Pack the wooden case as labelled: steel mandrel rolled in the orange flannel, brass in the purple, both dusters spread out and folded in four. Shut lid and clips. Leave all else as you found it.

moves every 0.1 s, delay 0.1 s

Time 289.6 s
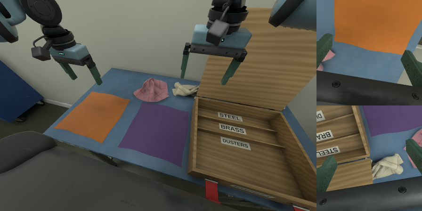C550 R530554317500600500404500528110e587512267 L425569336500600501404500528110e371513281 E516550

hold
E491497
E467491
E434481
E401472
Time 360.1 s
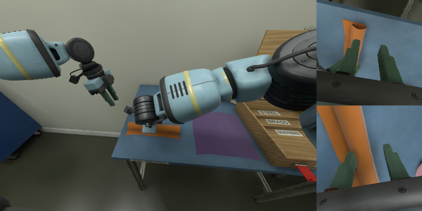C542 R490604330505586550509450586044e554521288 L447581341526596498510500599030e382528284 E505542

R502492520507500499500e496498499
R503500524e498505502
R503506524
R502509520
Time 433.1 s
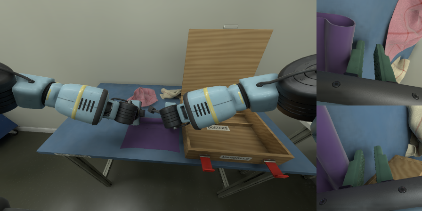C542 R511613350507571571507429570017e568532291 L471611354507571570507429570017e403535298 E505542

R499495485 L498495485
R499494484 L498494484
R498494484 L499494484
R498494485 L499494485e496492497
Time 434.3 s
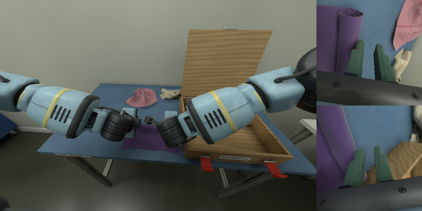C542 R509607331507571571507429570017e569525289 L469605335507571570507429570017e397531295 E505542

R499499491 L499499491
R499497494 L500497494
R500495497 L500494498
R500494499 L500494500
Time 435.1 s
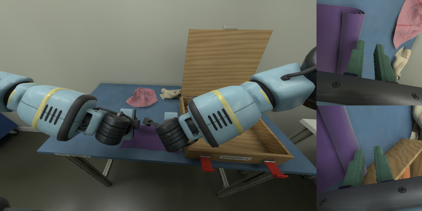C542 R509605328507571571506429570017e569524288 L468603332507571570507429570017e396529294 E505542

R500497502 L500497501
R501495505 L501496504
R501498511 L501498512e503496500
R502503517 L502503518
R502507518 L502508520
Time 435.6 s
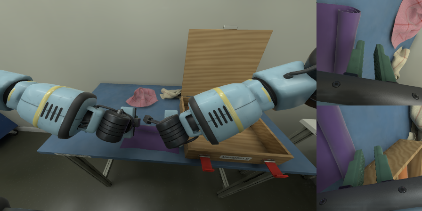C542 R509603330507570571506429570017e570523288 L469602334507571570507429570017e397528294 E505542

R502510516 L501511517
R501515513 L500515514
R501518511e495512504 L501517511
R500516507e495508503 L501516507
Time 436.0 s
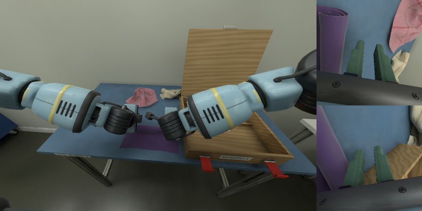C542 R510608337507571570507429570017e570527289 L469606342506571570507429571017e399531295 E505542

R500511503 L500512503
R500506500 L500506499
R500503496 L500503496
R499500493 L500499493
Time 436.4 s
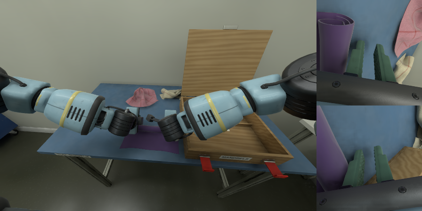C542 R510613339507571570507429570017e568531291 L470612344506571570507429571017e400535297 E505542

R499498490 L499498490
R499496487 L498496487
R498495485 L499495485
R498494484 L499494484e499493498
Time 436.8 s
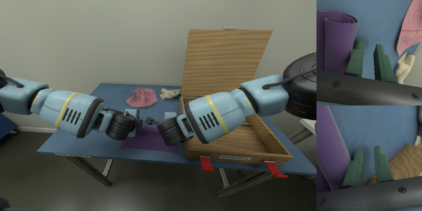C542 R510613335507571571507429570017e569530290 L469611340507571570507429570017e399535296 E505542

R498494484 L499494484
R499494484 L498494484
R499494484 L498494484
R498494484 L499494484
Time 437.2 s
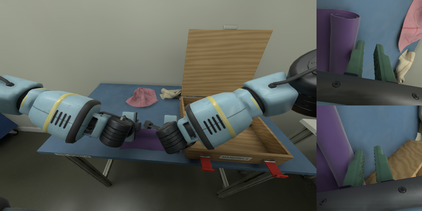C542 R509610328506570571507429570017e569528290 L469608333507571570507429570017e398532295 E505542

R498494484499500500500e497492498 L499494484499500500500
R498496484494500500500 L498495485494500501500
R499498484488500501500 L498497485489500501500
R499500484486500502500 L499499484486500501500
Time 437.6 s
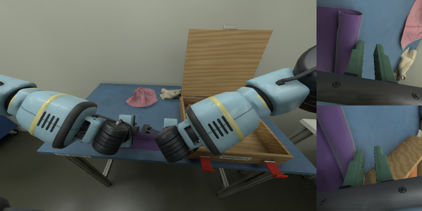C542 R508607321506573568506431573017e568525289 L468606326506573568507432573017e396530294 E505542

R499500486486500502500 L500500486487500501500
R499498491490500501500 L500497491490500501500e498489496
R499496497495500500500 L499495497494500500500
R500495499497500500500 L500494499
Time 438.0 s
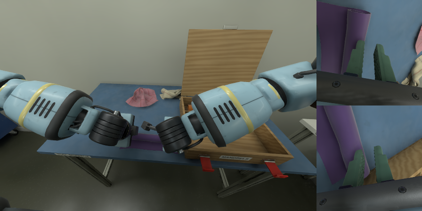C542 R508606315504584554508446584017e572523288 L467605320505584554508446584017e395526292 E505542

R500495500 L500495500499500500500
hold
R500499500
hold
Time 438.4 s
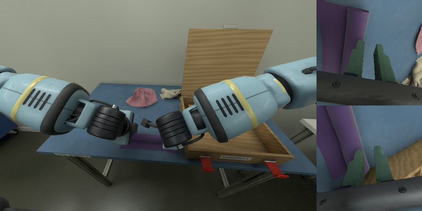C542 R508604315504586551508448585017e573522287 L467603320505586551508448585017e394524291 E505542

hold
R498499501497501500503e498498500 L497497501499500500500
R495497501493501500508e498495499 L495495503497500500500
R492496502489500501500 L491492506495500501500
R490495502487500501506 L488490507494500501503
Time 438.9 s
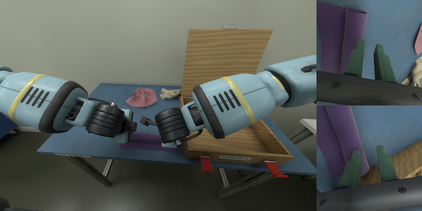C542 R507604316505588547508452588025e572521287 L466602320505587550508450586017e393524290 E505542

R489494503484500502500 L487487509494499501500
R487496502482500502506 L486487510493500501500
R487497502482500502500 L486486511492500500500
R486499501482500502500 L486487512492500500500
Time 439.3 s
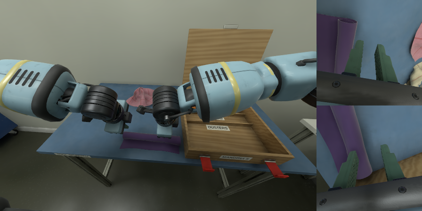C542 R502601316503597526509474596037e571524288 L461597324504591541509459591020e388521286 E505542

R485501501482500502500 L486487513492500498500
R484502501482500502505 L486486514492500496504e488499491
R483504502482500502500 L486486514492501495500
R483505502482500502500 L486486515492501494503
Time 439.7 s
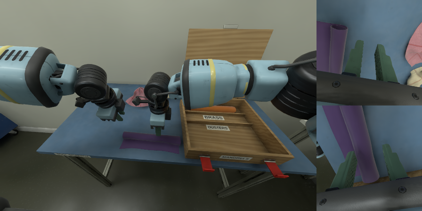C542 R496602317500600499509501600042e565531291 L455591329507595529508470595023e383521282 E505542

R485507500482500502500 L487488515492501494500
R487507499483501502503 L488488515492500495500
R491508498485501501500 L491490512492500495500
R495509498488500501500 L494492510492501495500
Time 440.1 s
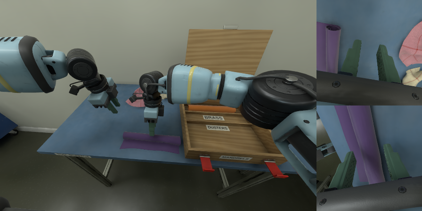C542 R489605318497595469509531595045e553543293 L449585336516597516507483598026e380524281 E505542

R498511497 L494494508492501496500
R500513496 L496495506493501496504
R501514495 L498496504494501497500
R500513494500500500500 L499497503494502497500
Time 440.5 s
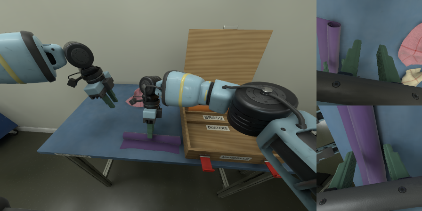C542 R488609316496592461509539592045e551547293 L447582339522597506508493599027e380525282 E505542

R499511494 L499498503495501497500
R499508496 L499499502497500498500
R500504498
hold
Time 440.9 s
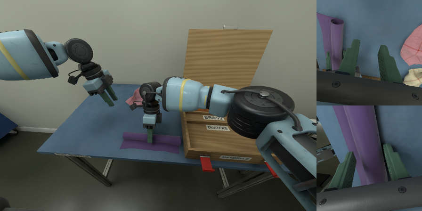C542 R488614314496592461508539592045e552549293 L446581340526597498509499600030e382527283 E505542

hold
R500501500500500500491
R500501500500500500460
R500501500500500500460
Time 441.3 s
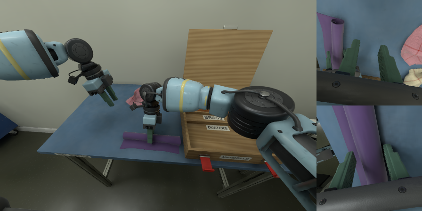C542 R488614314496592462508539592038e552549293 L446581340526597498509500600030e382527284 E505542

R500500500500500500468
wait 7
R500500501502500499500
R500500502505500499500
R501499504509500499500e505486500
